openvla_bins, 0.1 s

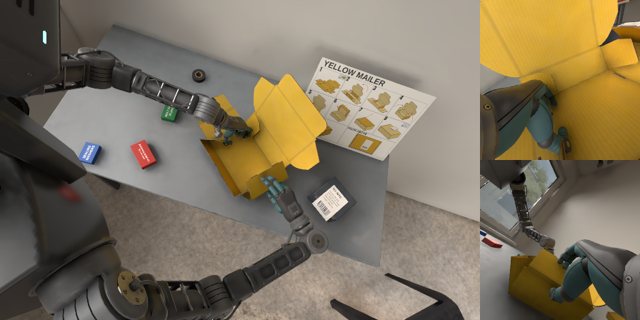R 95 98 867, -50 -44 74, -21 -77 -60, 53, tips 15 18 124, 23 90 126, 7 84 125, -10 41 61. L -9 -73 1005, 0 60 80, -88 37 -28, 30, tips 16 -16 107, 16 -78 107, 6 -44 74, -10 -40 66. Base. Camera 913, 14 -34 -93

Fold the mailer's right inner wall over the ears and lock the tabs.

122 120 130 122 132 126 183 128 128 128 128 127 127 128 129 128 128 128 128 128 128 128 128 128 128 84 128 128 128 128 128 128 128 128 128 128 128 128 128 128 128
